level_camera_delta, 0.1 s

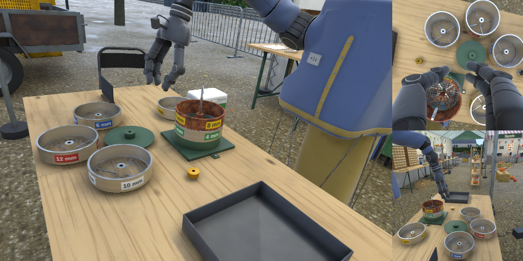R -84 225 725, -24 95 -20, -67 -2 74, 36, tips 0 -30 177, 15 28 178, -15 29 179. Camera 445, 4 46 88, 100 -9 0

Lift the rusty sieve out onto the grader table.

R549483516500497499501t500499500i500500500m500500500
